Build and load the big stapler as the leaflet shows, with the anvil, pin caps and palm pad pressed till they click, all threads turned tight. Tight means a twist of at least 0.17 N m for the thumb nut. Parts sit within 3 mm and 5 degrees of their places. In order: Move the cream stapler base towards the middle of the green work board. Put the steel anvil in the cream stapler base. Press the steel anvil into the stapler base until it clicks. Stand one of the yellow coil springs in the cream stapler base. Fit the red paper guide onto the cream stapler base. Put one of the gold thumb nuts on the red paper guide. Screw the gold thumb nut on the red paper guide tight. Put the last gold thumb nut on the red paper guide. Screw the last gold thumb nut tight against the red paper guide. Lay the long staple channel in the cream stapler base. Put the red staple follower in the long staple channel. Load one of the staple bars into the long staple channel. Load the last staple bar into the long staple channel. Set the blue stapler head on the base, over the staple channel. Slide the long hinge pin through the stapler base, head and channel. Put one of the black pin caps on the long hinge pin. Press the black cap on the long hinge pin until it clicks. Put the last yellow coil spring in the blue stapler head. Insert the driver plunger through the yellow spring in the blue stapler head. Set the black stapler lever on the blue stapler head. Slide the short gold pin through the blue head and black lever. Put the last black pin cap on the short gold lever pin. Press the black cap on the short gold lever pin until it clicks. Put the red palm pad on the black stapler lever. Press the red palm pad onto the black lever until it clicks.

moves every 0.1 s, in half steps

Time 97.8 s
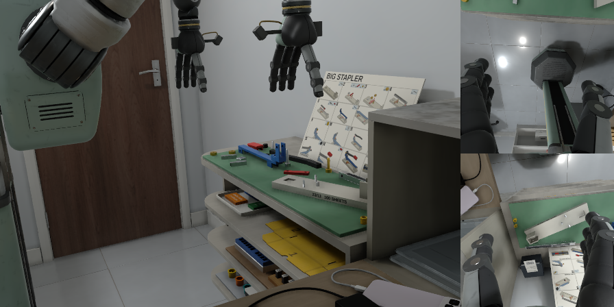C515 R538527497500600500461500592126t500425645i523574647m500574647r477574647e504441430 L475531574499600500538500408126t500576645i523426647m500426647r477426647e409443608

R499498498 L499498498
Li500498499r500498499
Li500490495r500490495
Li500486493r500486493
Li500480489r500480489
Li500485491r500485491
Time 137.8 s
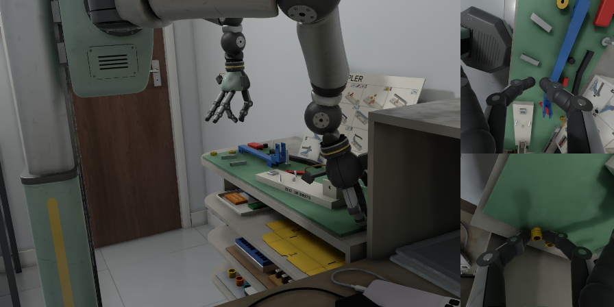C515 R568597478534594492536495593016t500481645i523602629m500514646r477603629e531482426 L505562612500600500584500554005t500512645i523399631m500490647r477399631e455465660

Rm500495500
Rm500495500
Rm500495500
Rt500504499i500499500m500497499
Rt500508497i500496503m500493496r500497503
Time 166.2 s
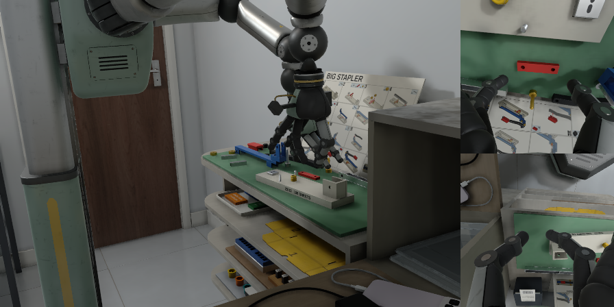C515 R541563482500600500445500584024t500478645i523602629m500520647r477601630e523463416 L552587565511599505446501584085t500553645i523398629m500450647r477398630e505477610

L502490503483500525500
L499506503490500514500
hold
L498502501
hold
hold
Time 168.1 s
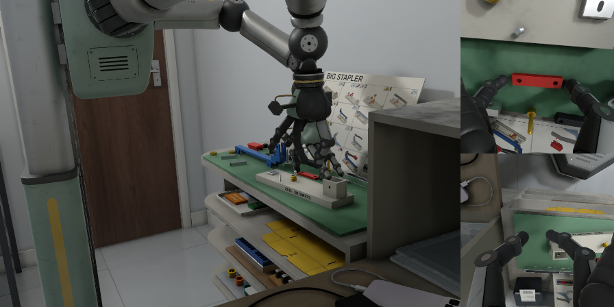C515 R541563481500600500445500584024t500478645i523602629m500520647r477601630e523463416 L552596565501600499447501584084t500551645i523398629m500450647r477398629e505484609

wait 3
L497500502
hold
hold
L496500501500500500500t500499500m500503500
Lt500495500m500506500
L497500499500500500500t500492500m500510500
Lt500489500m500510500
Lt500498500i500501501m500504500r500501501
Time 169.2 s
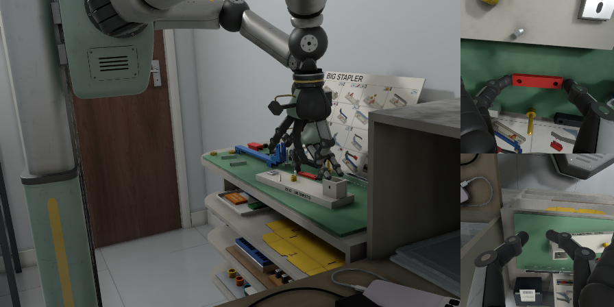C515 R541563482500600500445500584024t500478645i523602629m500520647r477601630e523463416 L552597565501600500447501585074t500547645i523398629m500455647r477398629e505484609

Lt500497500i500505504m500506500r500506505
Li500506505
Lt500496500i500506505m500508500r500506505
Lt500495499i500506505m500508499r500506505
Li500506505r500507505
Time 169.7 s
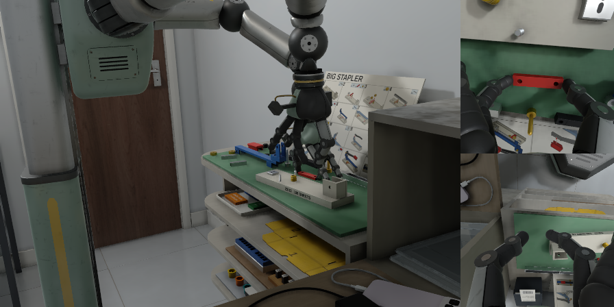C515 R541563481500600500445500584024t500478645i523602629m500520647r477601630e523463416 L552597565501600499447501584070t500546645i523404635m500458647r477404635e505484609

hold
hold
L497498502t500495500i500501500m500509499r500503502
L497496502i500499499r500504502
L498494501
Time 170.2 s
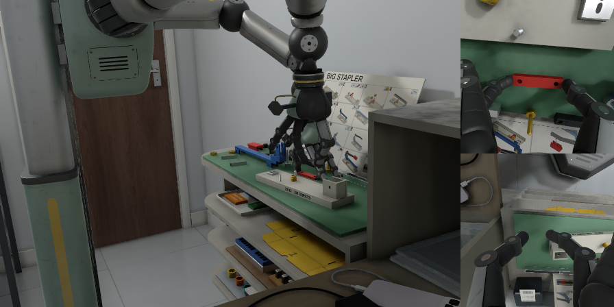C515 R541563482500600500445500584024t500478645i523602629m500520647r477601630e523463416 L552596565501600500446501584069t500545644i523411640m500458646r477412640e505484609

L498490501
L498488501m500508500r500502501
L498488501
L497492499
hold
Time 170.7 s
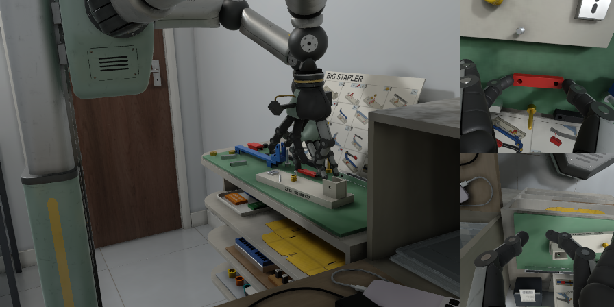C515 R541563482500600500445500584024t500478645i523602629m500520647r477601630e523463416 L552594565501600500447501584069t500546645i523411640m500458647r477415642e505482609

hold
hold
L497478502
L497460502500502500500
L497450499500520500500
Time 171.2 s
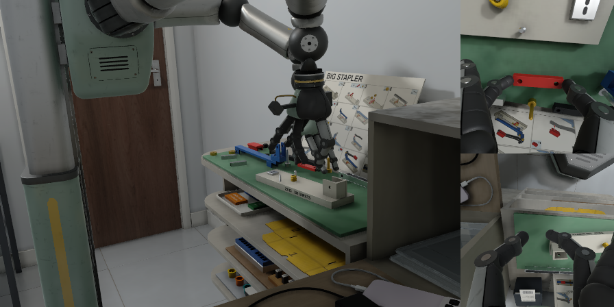C515 R541563482500600500445500584024t500478645i523602629m500520647r477601630e523463416 L552589565501600499448501586069t500546645i523411640m500458647r477415642e505480610

L493454497500540500500e500460493
L487458492500554500500e500454493
L482468483501560502500
L477478479501562502500
L473486477500562500500
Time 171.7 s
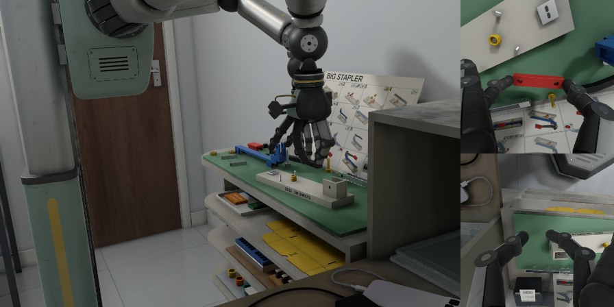C515 R541563481500600500445500584024t500478645i523602629m500520647r477601630e523463416 L548580561500600500499500600069t500546645i523411640m500458647r477415642e505469609

L471492478500562500500
L473496477500564500500
L472496476500564500500e505480475
L471498474500564500500e504476473
L470498472500562500500
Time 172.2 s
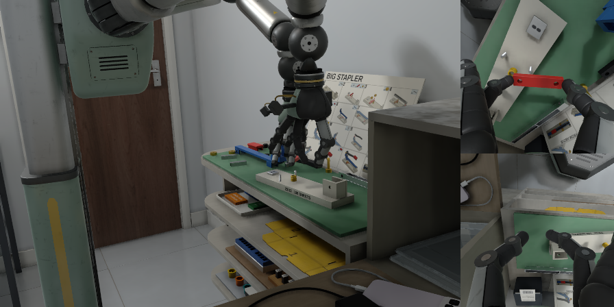C515 R541563482500600500445500584024t500478645i523602629m500520647r477601630e523463416 L541580555500600500555500583069t500546645i523411640m500458647r477415642e505463604

L467500472498560501500
L471502474498554501500
L473510477500546500500
L483518485500530500500
L489524495500514500500
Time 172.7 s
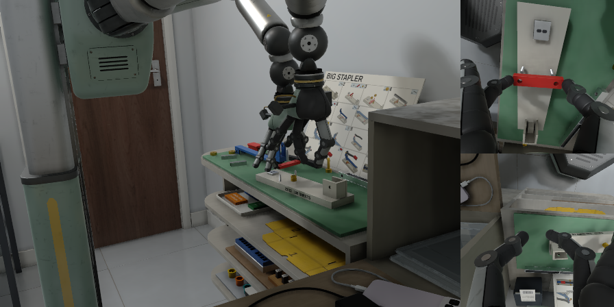C515 R541563482500600500445500584024t500478645i523602629m500520647r477601630e523463416 L535582549499600500583501556069t500546645i523411640m500458647r477415642e506462599

L494518499
hold
hold
hold
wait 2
L499500503
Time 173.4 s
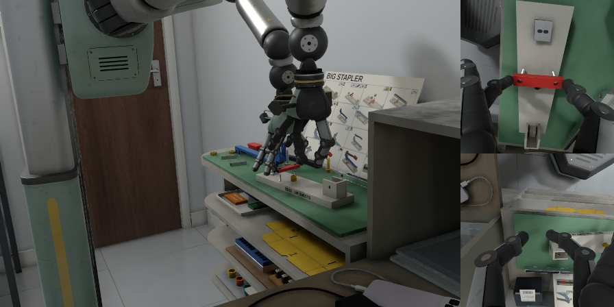C515 R541563482500600500445500584024t500478645i523602629m500520647r477601630e523463416 L535585548499600499584501554069t500546645i523411640m500458647r477415642e507463599

L499502503
L498504504500502500500
L497504502
L497504502
L497504502
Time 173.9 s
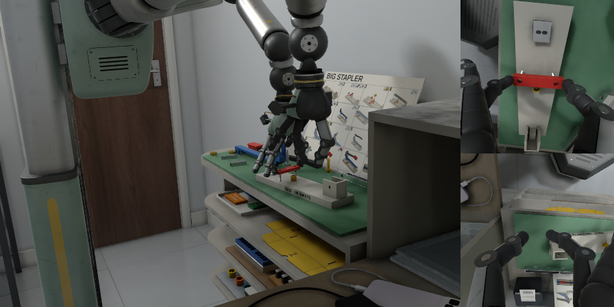C515 R541563482500600500445500584024t500478645i523602629m500520647r477601630e523463416 L535586549499600500584501554069t500546645i523411640m500458647r477415642e507464599

L498504501
L498504501
L497504502
L497504502
L498504501
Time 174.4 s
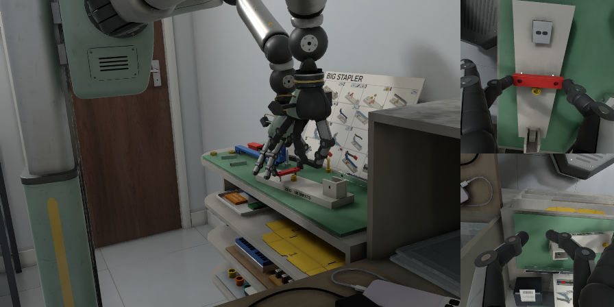C515 R541563482500600500445500584024t500478645i523602629m500520647r477601630e523463416 L535587549499600499584501554069t500546645i523411640m500458647r477415642e507465599

L498504501
L497504502
L497504502
L498504501
L498504501
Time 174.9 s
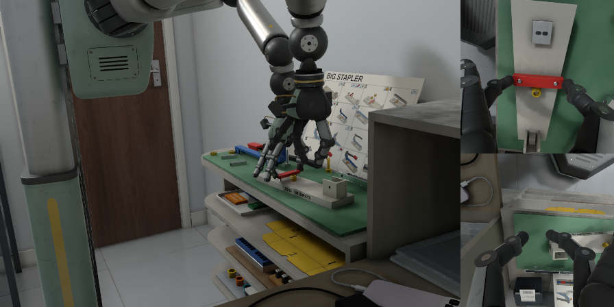C515 R541563482500600500445500584024t500478645i523602629m500520647r477601630e523463416 L535589549499600499584501554069t500546645i523411640m500458647r477415642e507467598

L498504501
L498504501
L498504501
L497504502
L497504502e501518512
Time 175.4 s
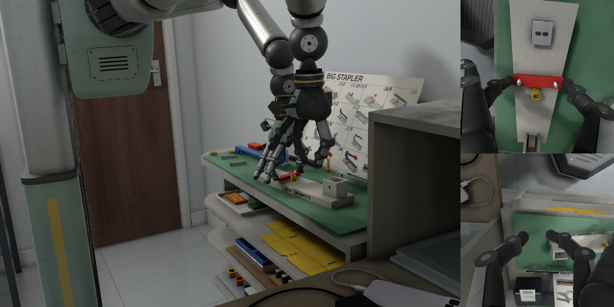C515 R541563481500600500445500584024t500478645i523602629m500520647r477601630e523463416 L535591549499600500584501554069t500545645i523411640m500458647r477415642e508468598

L498504501e501522512
hold
hold
hold
hold
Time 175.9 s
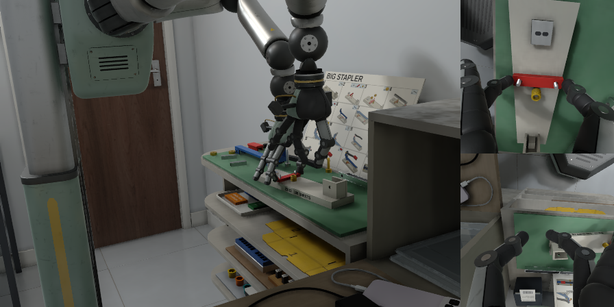C515 R541563481500600500445500584024t500478645i523602629m500520647r477601630e523463416 L535591549499600499584501554069t500545645i523411640m500458647r477415642e508470600

Lt500496500i500498498m500506499
Lt500499500i500499499m500502500
Lt500501500i500499500m500499500
hold
Lt500501500m500499500
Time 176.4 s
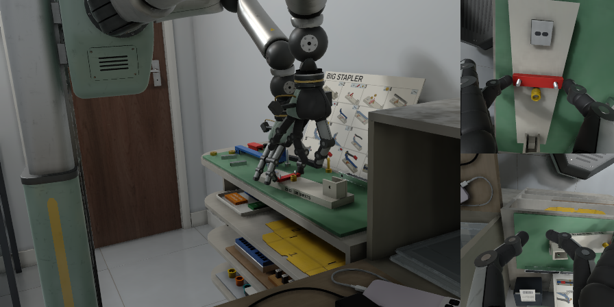C515 R541563482500600500445500584024t500478645i523602629m500520647r477601630e523463416 L535591549499600499584501554072t500546645i523412640m500457647r477415642e508470600

Lt500501500m500499500
Lt500503500m500497500
L497496502t500505500i500495497m500495500r500494497
L497478502500498500500t500504500i500491494r500489493
L492458503500496500500t500502500i500490493r500487491
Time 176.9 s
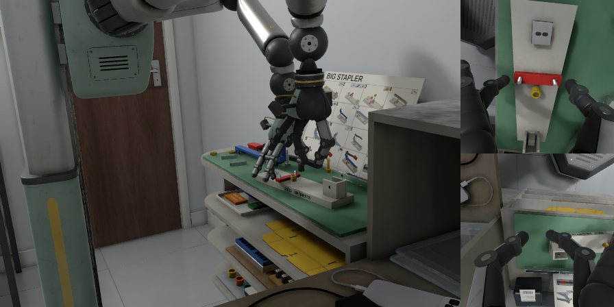C515 R541563482500600500445500584024t500478645i523602629m500520647r477601630e523463416 L535588549499600500584501554080t500550645i523405636m500452647r477408637e507469600

L469454518500490500500r500489492
L441460537500484500500i500495496r500492494
L416472558500476500500i500496496
L407482574500470500500i500497497r500498498e464484584
L416490587500466500500i500498498e456488589
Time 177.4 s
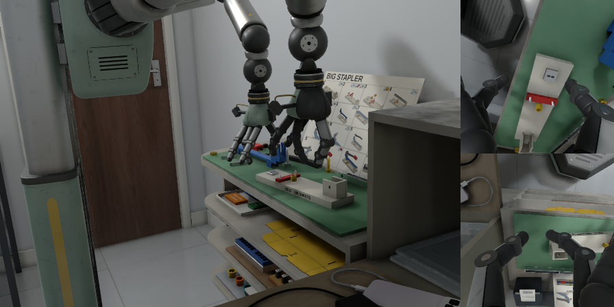C515 R541563482500600500445500584024t500478645i523602629m500520647r477601630e523463416 L516580562500600500571500570081t500550645i523399630m500452647r477399630e501462616

L428494598500462500500e442512608
L441498606500460500500r500497498e427524618
L450500610501460502500e414534617
L454500615501460502500r500498498e404530605
L454500615501460502500e389536600
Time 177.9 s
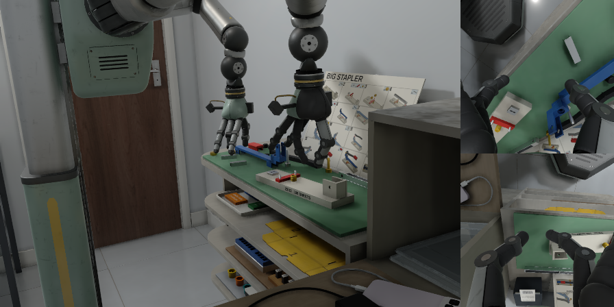C515 R541563482500600500445500584024t500478645i523602629m500520647r477601630e523463416 L502580592500600499540501592081t500550645i523398629m500452647r477397629e479468646

L455498614500460500500
L458498614502460499500
L465500614502462499500e382526554
L477502616500464500500
L496506620501464502500
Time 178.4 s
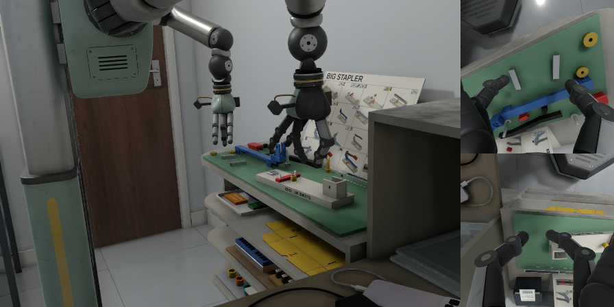C515 R541563482500600500445500584024t500478645i523602629m500520647r477601630e523463416 L493580623500600499505501600081t500550645i523398629m500452647r477397629e445475665

L512508619503468501500
L519510605502474499500
L517516583502480499500
L509524547502488499500
L504530517
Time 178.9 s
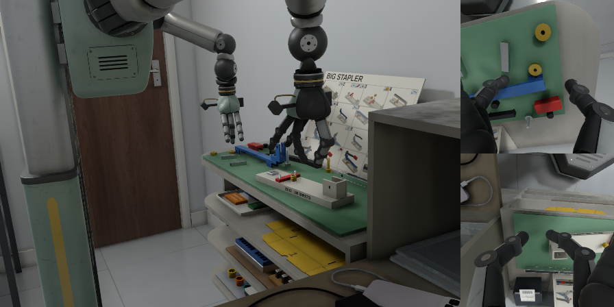C515 R541563482500600500445500584024t500478645i523602629m500520647r477601630e523463416 L497585645500600500486500599081t500550645i523398629m500452647r477397629e436478667

L500522500
hold
hold
L499496498500500500500
hold
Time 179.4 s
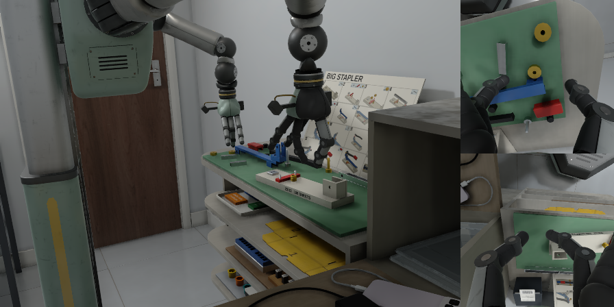C515 R541563482500600500445500584024t500478645i523602629m500520647r477601630e523463416 L497587644500600500486500599081t500550645i523398629m500452647r477397629e437478666

Lt500498500m500502500
Lt500495500m500505500
Lt500491500m500508500
Lt500489500m500510500
Lm500511500
Lt500493500m500512500
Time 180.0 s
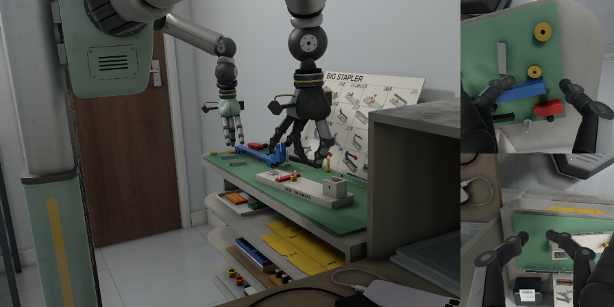C515 R541563482500600500445500584024t500478645i523602629m500520647r477601630e523463416 L497587644500600500486500599061t500541645i523398629m500462647r477397629e437478666

Lt500492500m500512500
Lt500490500m500505500
Lt500490500m500505500
Lt500498500i500501501m500505499r500501501
L499500498t500497499i500505504m500510498r500506505
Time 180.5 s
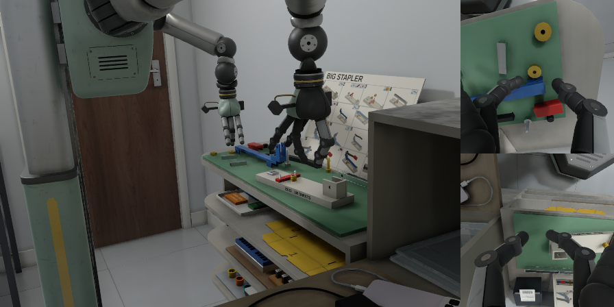C515 R541563482500600500445500584024t500478645i523602629m500520647r477601630e523463416 L497587644500600500486500599039t500530645i523398629m500473647r477397629e437478666

L498510497t500498500i500499500m500501500r500501500
L498520494i500499499m500501500r500499499
L498528494t500494499i500502502m500505499r500501501
L499530496t500498500i500499499m500498500r500498499
L498528497m500497501
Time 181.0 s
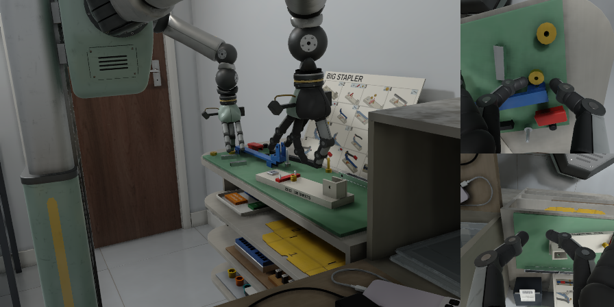C515 R541563482500600500445500584024t500478645i523602629m500520647r477601630e523463416 L497593644500600500486500599030t500526644i523400631m500479645r477399631e439481666

L499520498500500500500
L497510499
hold
hold
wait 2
L501498497
